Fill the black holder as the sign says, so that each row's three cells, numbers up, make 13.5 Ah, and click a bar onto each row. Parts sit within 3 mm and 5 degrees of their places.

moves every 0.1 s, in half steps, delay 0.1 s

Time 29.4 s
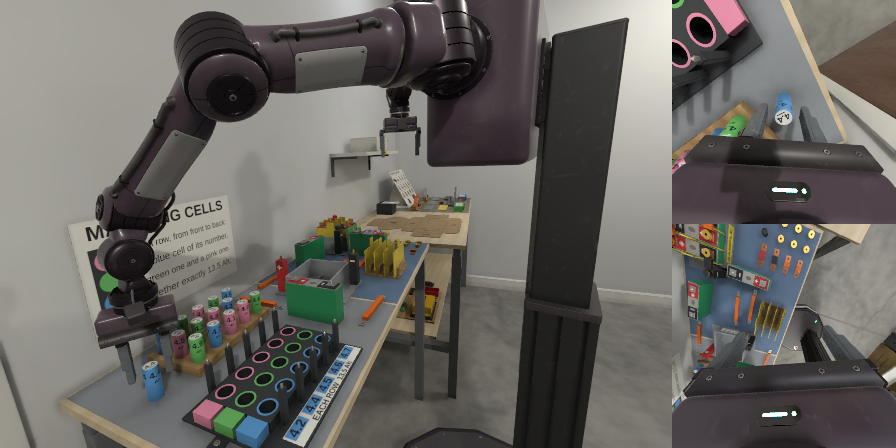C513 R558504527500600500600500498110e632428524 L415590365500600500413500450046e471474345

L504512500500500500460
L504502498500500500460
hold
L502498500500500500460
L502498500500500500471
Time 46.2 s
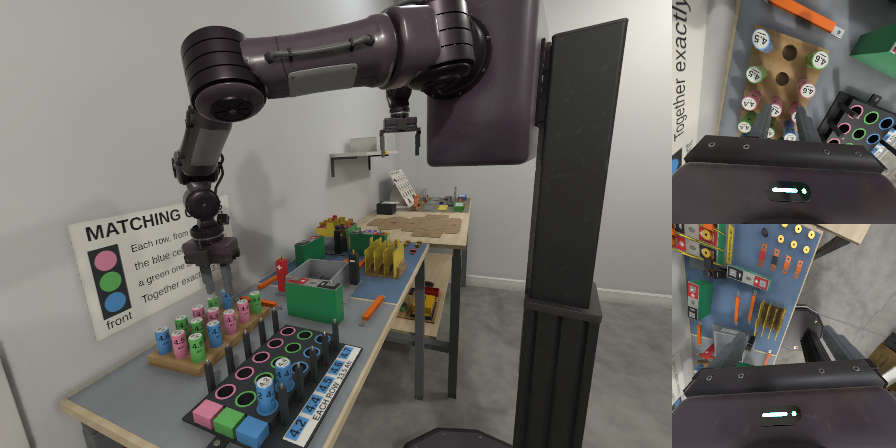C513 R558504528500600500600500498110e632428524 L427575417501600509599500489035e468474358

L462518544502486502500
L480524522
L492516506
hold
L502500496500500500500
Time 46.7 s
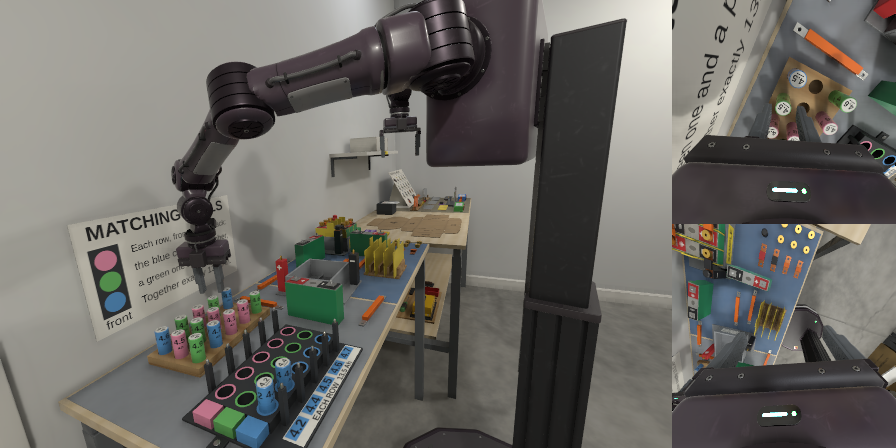C513 R558504528500600500600500498110e632428524 L418580428500599510600500501035e467478374

hold
hold
L502510498
L504524496
L504532496
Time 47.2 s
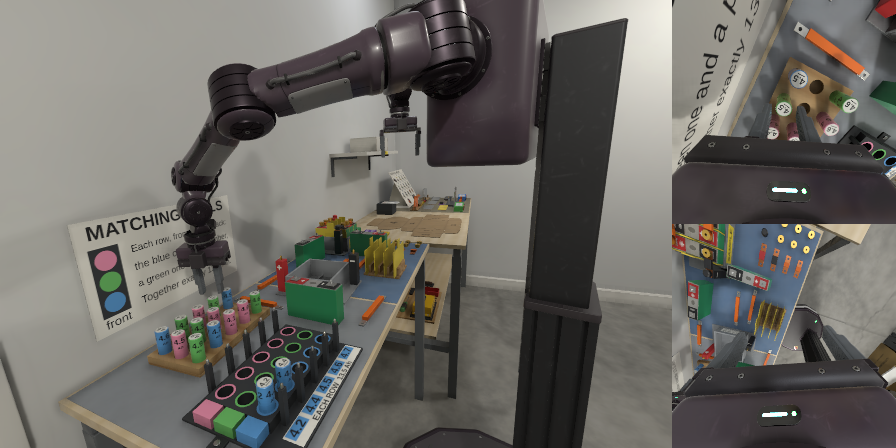C513 R558504528500600500600500498110e632428524 L418581428500599510600500501035e467478375

L502534498
L502532498
L502526498
L502514498
L504502498
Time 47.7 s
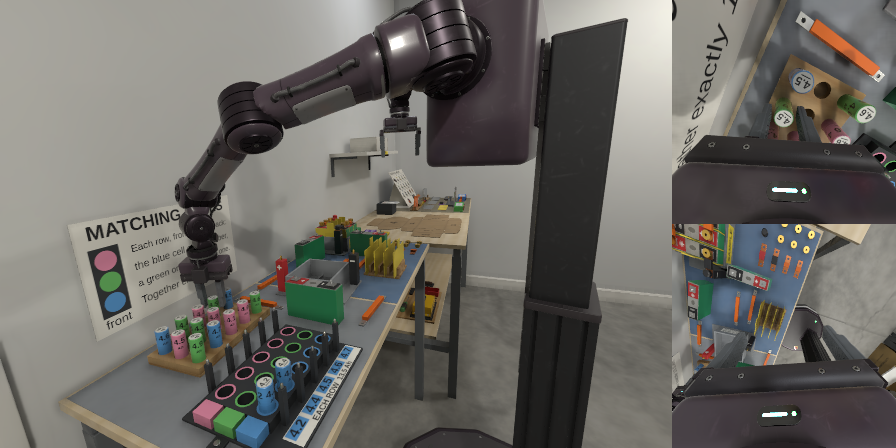C513 R558504528500600500600500498110e632428524 L418590428500599510600500501035e469484379

hold
L502498496500500500465
L502498498
hold
hold
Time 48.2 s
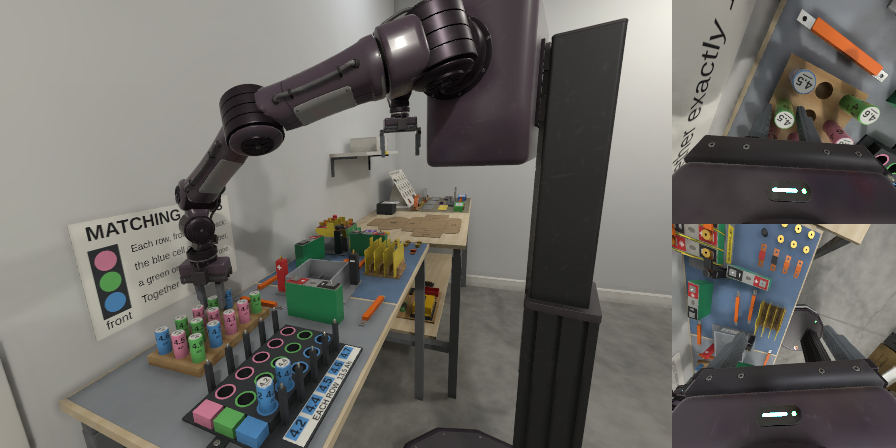C513 R558504527500600500600500498110e632428524 L418591427500599510600500501035e469484379

hold
hold
hold
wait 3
L504498496
hold
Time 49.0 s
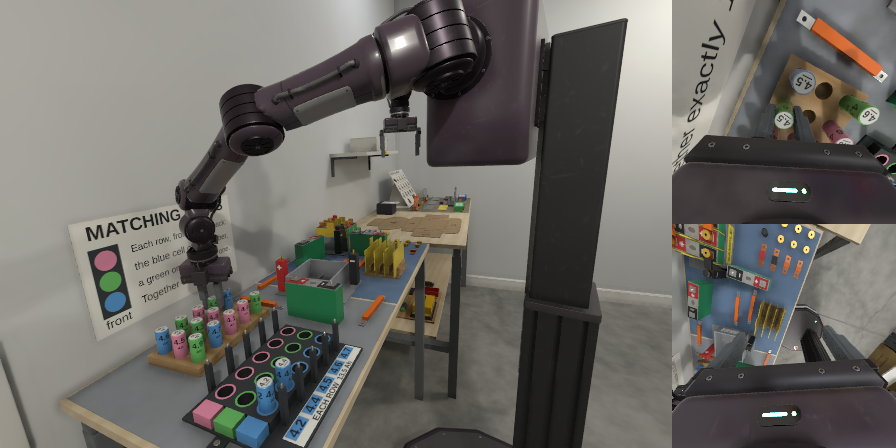C513 R558504528500600500600500498110e632428524 L418591428500599510600500501025e469484379

hold
hold
L504484498
L504468498
L502450498
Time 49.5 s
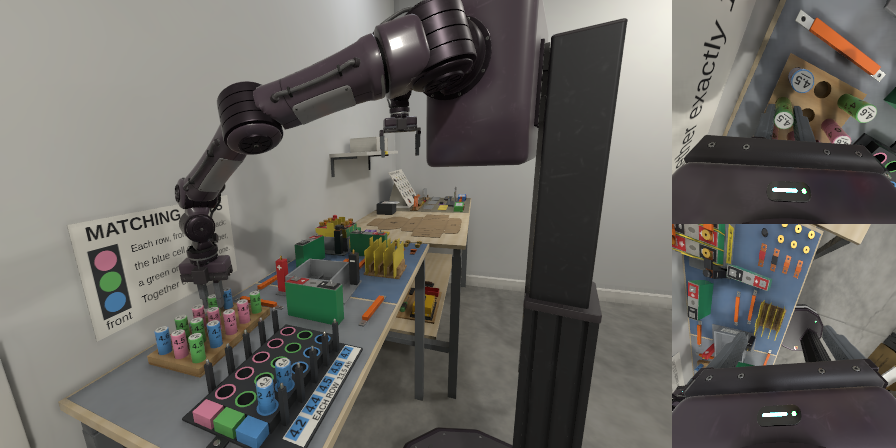C513 R558504528500600500600500498110e632428524 L418590427500599510600500501025e469484378

L502434498
L504416492
L506410484500506500500
L506432470500524500500e496458468
L510466456500540500500e496470472
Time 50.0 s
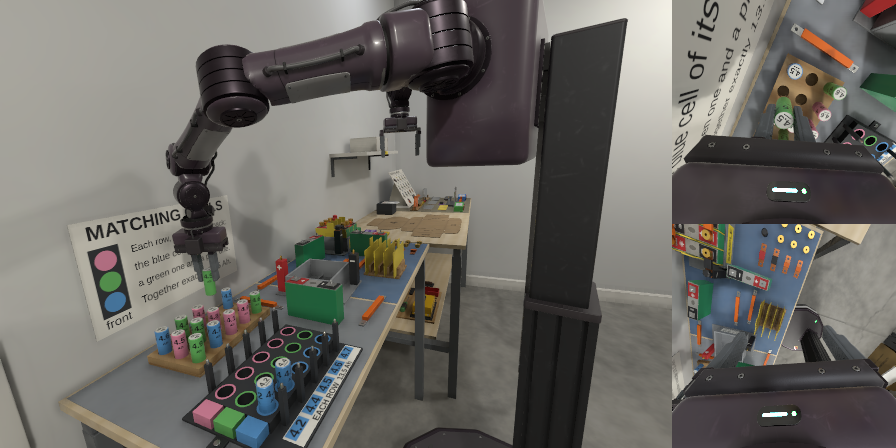C513 R558504528500600500600500498110e632428524 L418569425500599511600501497025e466474368

L516488442500548500500
L522496432500550500500
L530498424500552498500
L540496420500552498500
L550498416500550500500
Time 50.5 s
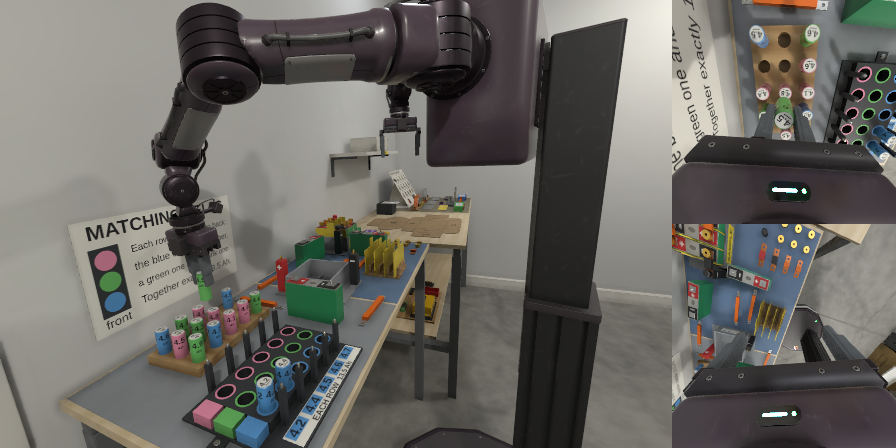C513 R558504528500600500600500498110e632428524 L423567410505599509590500456025e468467354

L554498410500550500500
L556498408500550500500
L558498410500548500500
L560498412500544500500
L564498414498540500500
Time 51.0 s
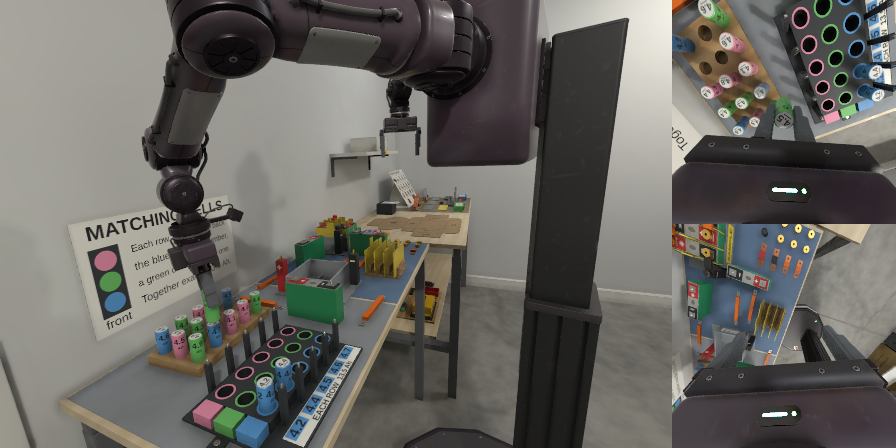C513 R558504527500600500600500498110e632428524 L439567383508599506556500417025e477465332

L568498414498538500500
L568500416500538500500
L564506420500536500500
L558514428500530500500
L542532452500518498500
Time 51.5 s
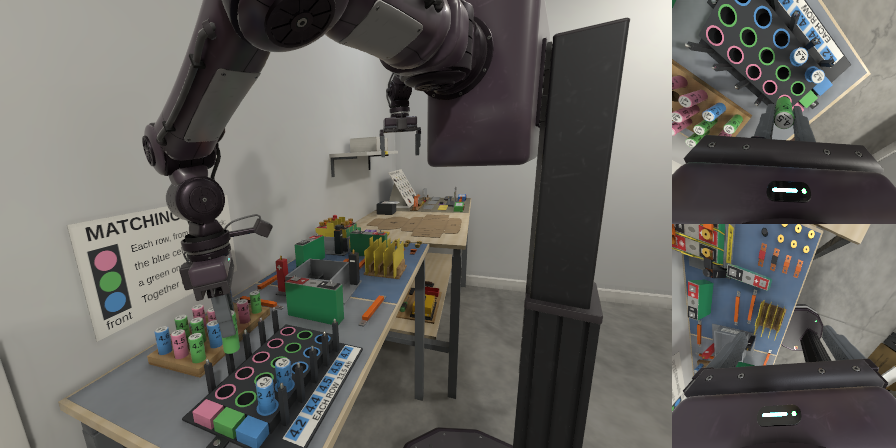C513 R558504527500600500600500498110e632428524 L456568360510600502524500403025e494465313

L522548476
L508550490
L502542498
L502522500
L504504500500500502500
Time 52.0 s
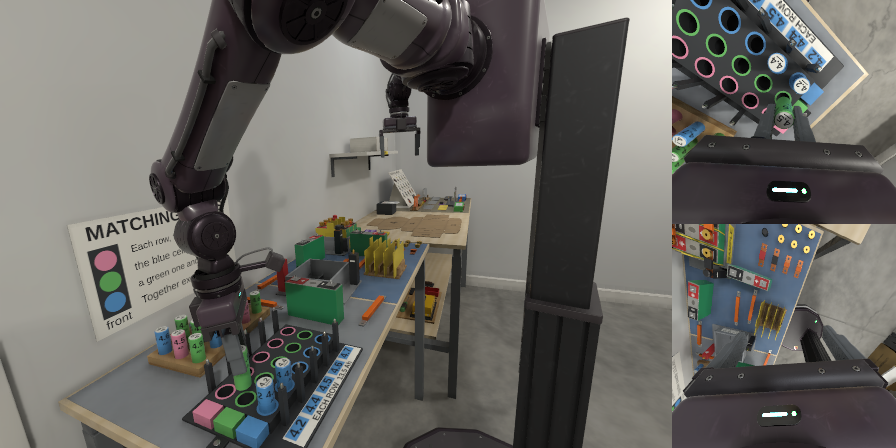C513 R558504527501600500600499498110e631428524 L460579355511599502519500402025e495466312

hold
hold
hold
L500498500
L498498502
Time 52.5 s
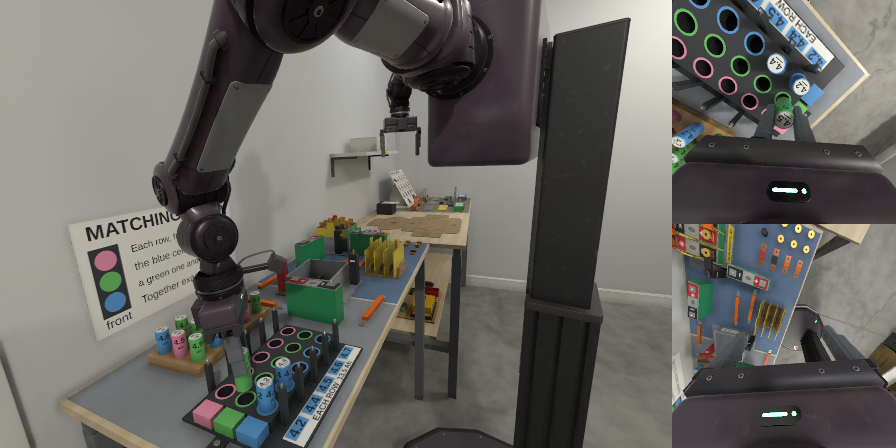C513 R558504527500600500600500498110e632428524 L460580354510599502519500402025e495466312

hold
L502498502
hold
L502498500
hold
L502506500
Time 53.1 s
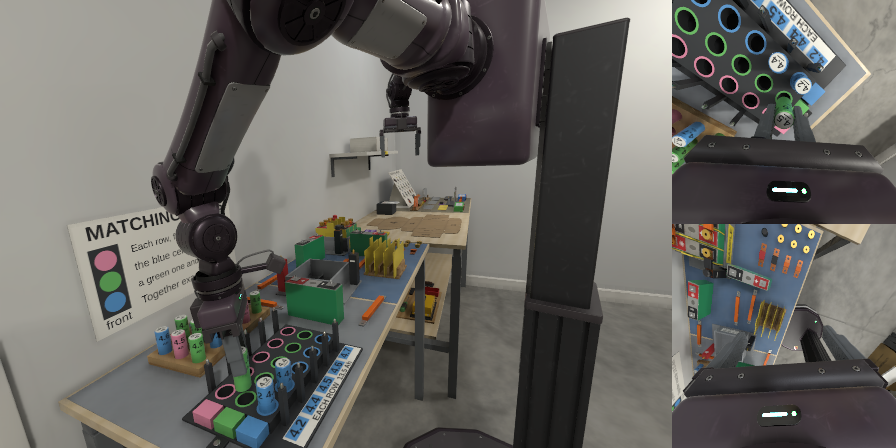C513 R558504527500600500600500498110e632428524 L460580355510599502519500402025e495466312

L504520500
L504530498
L502532500
L502530500
L502530500
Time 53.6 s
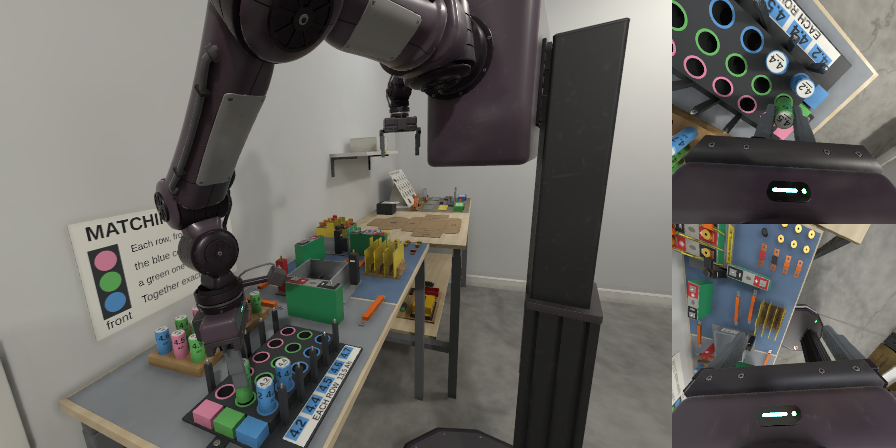C513 R558504527500600500600500498110e632428524 L460586355510599502519500402025e492467315

L502522498
hold
hold
hold
hold
L504500500
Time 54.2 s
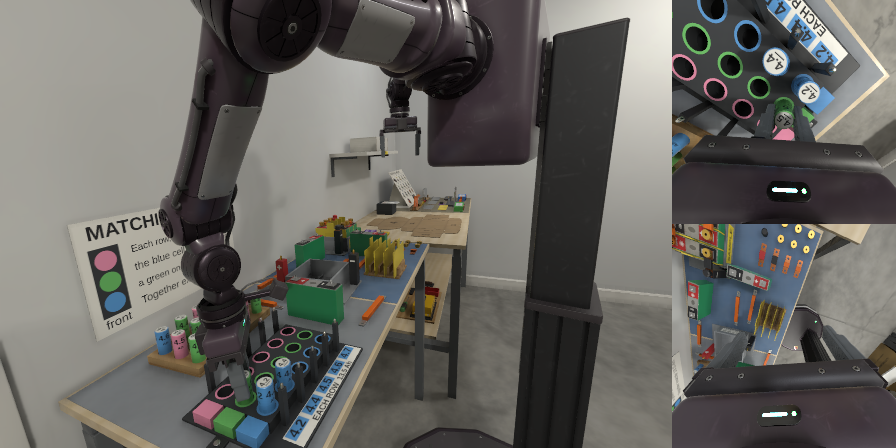C513 R558504527500600500600500498110e632428524 L460591355510599502519500402025e490468317

hold
hold
L504500498500500500510
hold
hold
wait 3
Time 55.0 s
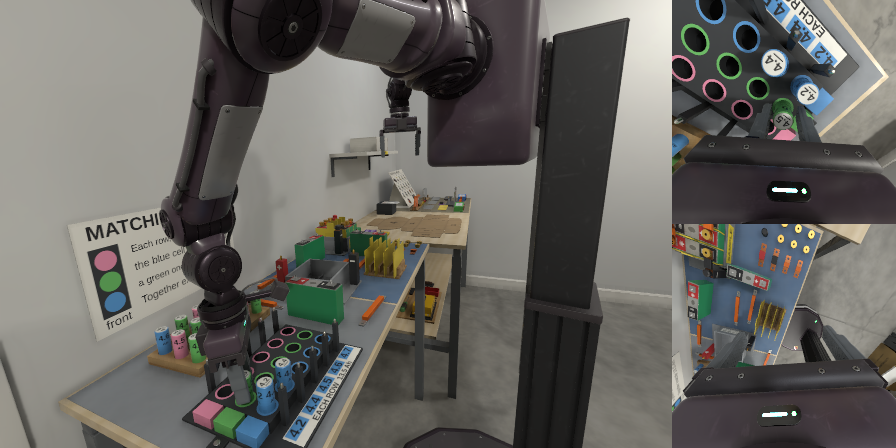C513 R558504527500600500600500498110e632428524 L460591354510599502519500402035e490468317

L502486500
L502464500
L496442508
L486426520502498498500
L474436540508488492500
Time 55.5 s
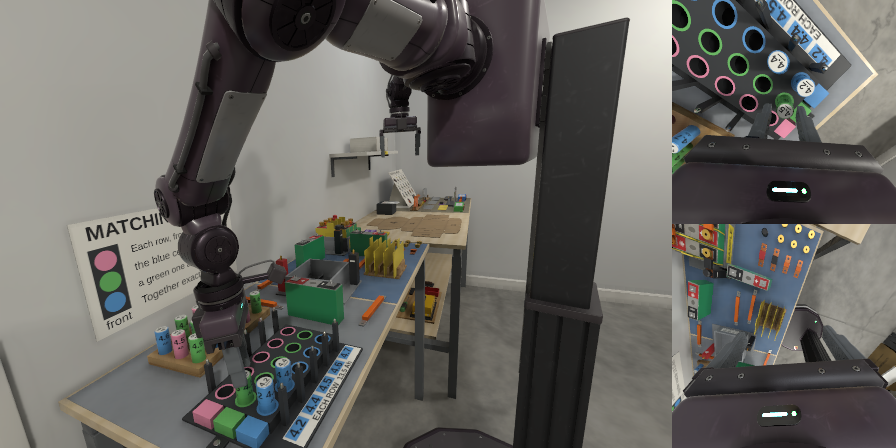C513 R558504527500600500600499498110e632428524 L460584355510600502519500402035e493466314

L460462560516472484500
L448482576522462476500
L440492584524460474500e438506564
L438496586518458478500
L442494584510454484500
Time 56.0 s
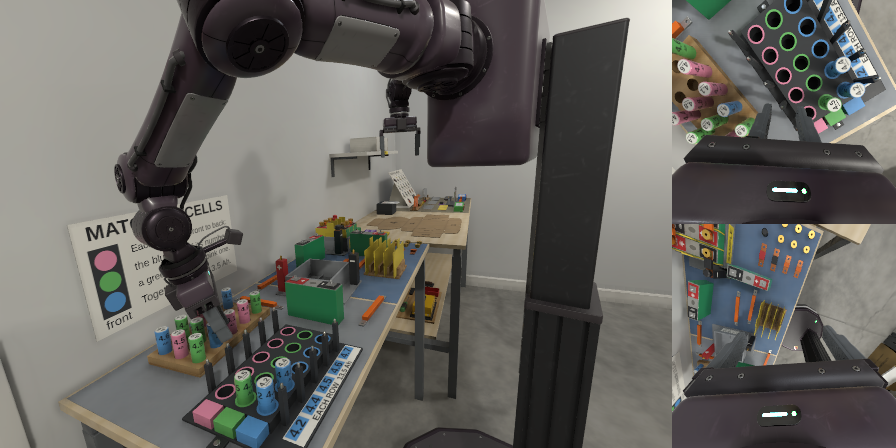C513 R558504527500600500600500498110e631428524 L448575372523595521544509411035e484467323

L450496580500452486500
L454496576492452488500
L456498574488452490500
L458500572486450490500
L462500564484450492500
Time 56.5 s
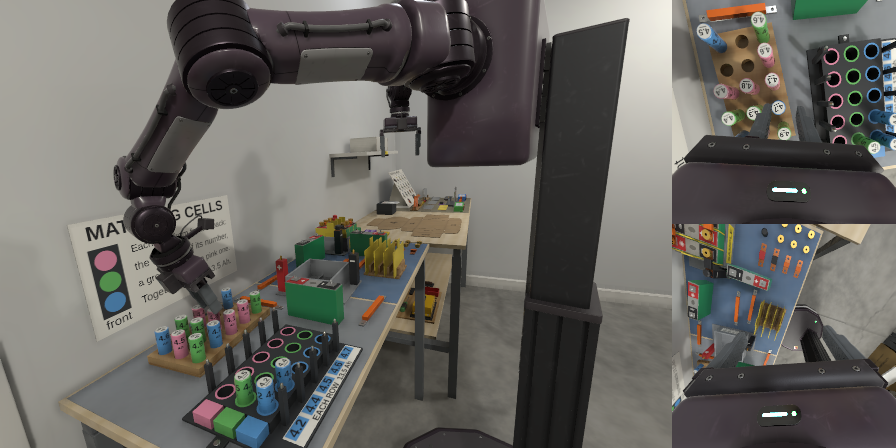C513 R558504527500600500600500498110e632428524 L431574396523592531583498444035e473471340

L472500552478454500500
L482500540472458508500
L492500528468460514500
L496502518468462516500
L498504510466464514500e490498550
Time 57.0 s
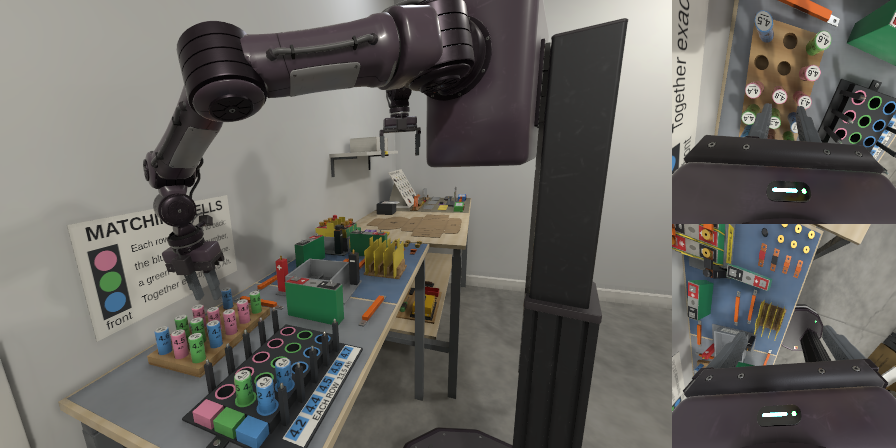C513 R558504527500600500600500498110e632428524 L425575408510598517598494480035e469473352

L500512510474472512500e486502556
L500526512488486506500
L502528508496496502500
hold
hold
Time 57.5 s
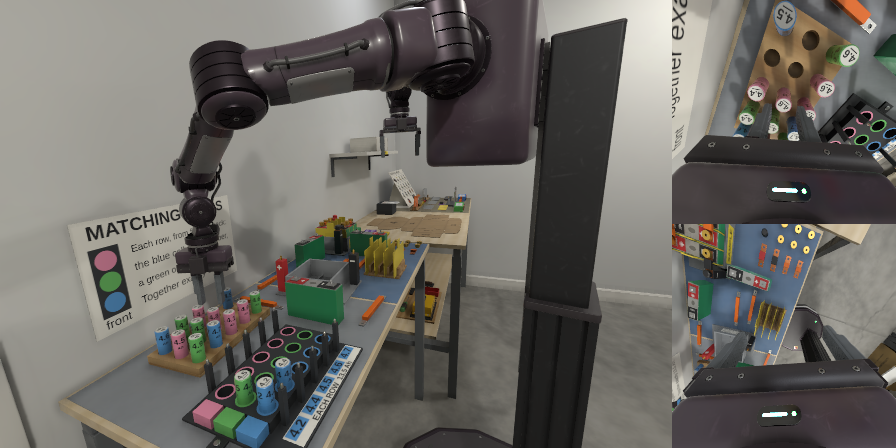C513 R558504528500600500600500498110e632428524 L425580411500600499600500501035e467475361

hold
L502498500
L502506502
L502518502
L502528500
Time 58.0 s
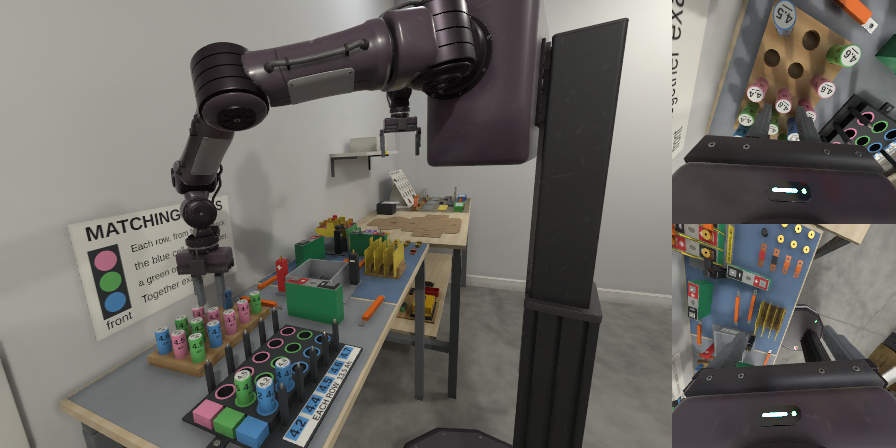C513 R558504527500600500600500498110e632428524 L425581412500600500600500501035e467475362

L502534498
L502534498
L502530498
L502520498
hold
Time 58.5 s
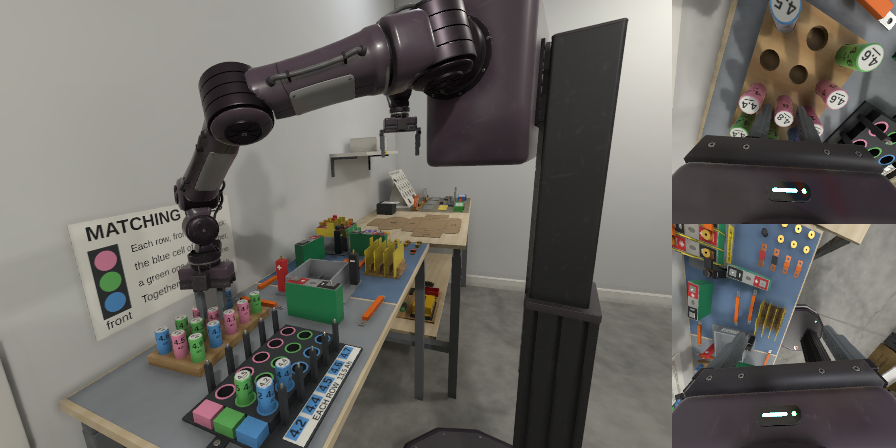C513 R558504527500600500600500498110e632428524 L425590411500600499600500501035e468480366

L502500500
L502498500500500500465
hold
L502498498
hold
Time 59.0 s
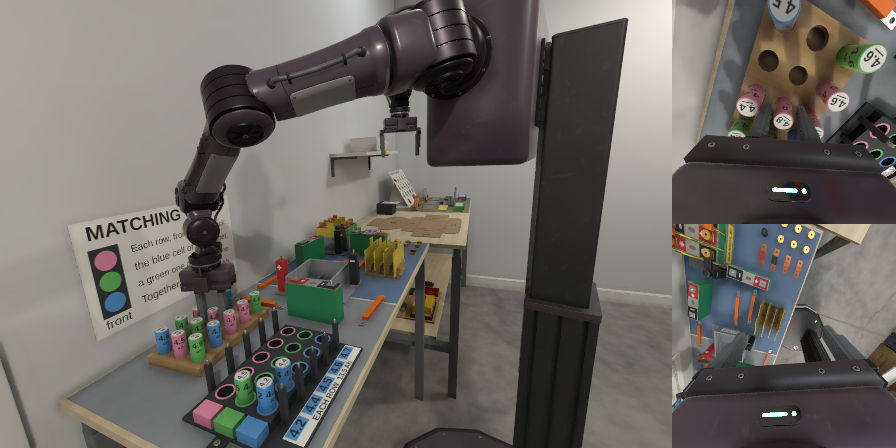C513 R558504528500600500600500498110e632428524 L425591412500600499600500501035e468481366

hold
hold
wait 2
L502484498
L502468498
L502454500500512500500
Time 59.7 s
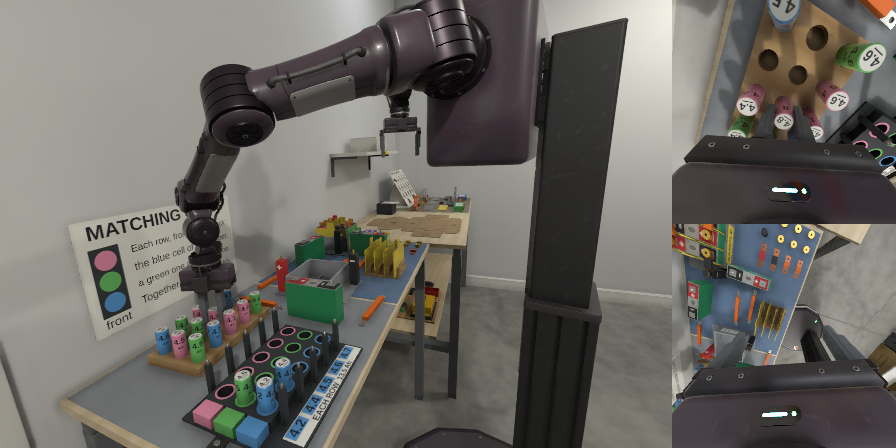C513 R558504528500600500600500498110e632428524 L425591411500600499600500501025e468480366

L504440498500526500500
L506422492500538500500
L510414482500546500500
L520434462500550500500
L530462442500550498500e512466444
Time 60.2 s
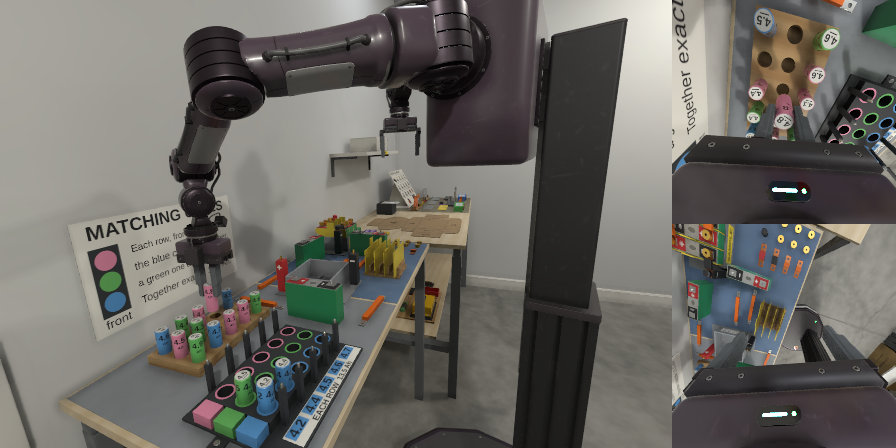C513 R558504528500600500600500498110e632428524 L426572410500600500596500474025e467471357

L536482430500550498500e520474436
L538492424500550500500
L542498416500552500500
L544496412500552500500
L546498412500552500500
